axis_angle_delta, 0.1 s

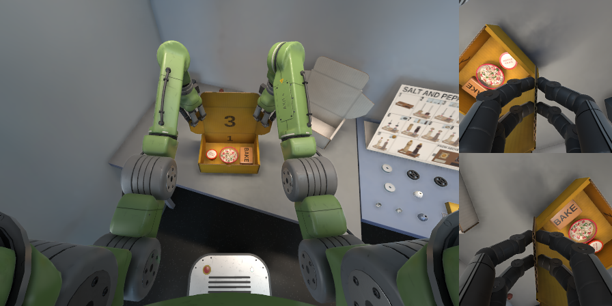R 599 -133 185, 8 5 -100, -69 72 -2, 0, tips 19 -7 146, 18 7 146, -18 8 146, -18 -6 146. L 602 129 186, 8 -6 -99, 70 71 1, 0, tips 19 7 146, 18 -7 146, -18 -7 147, -18 7 146. Base. Head 0 57. Camera 105 0 724, 54 0 -84, 0 -100 0

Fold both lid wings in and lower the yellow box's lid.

right position: -0.3 0.5 0.0; rotation: 0.06 0.01 -1.00 9.0; gripper: 0.0; thumb: 0.0 1.1 -0.5; index: 0.0 -1.3 -0.6; middle: 0.0 -1.6 -0.8; ring: 0.0 1.5 -0.8
left position: -0.4 -0.4 0.0; rotation: 0.00 0.01 1.00 9.5; gripper: 0.0; thumb: 0.0 -1.1 -0.6; index: 0.0 1.4 -0.8; middle: 0.0 1.7 -0.9; ring: 0.0 -1.5 -0.8
base: 0.0 0.0 0.0
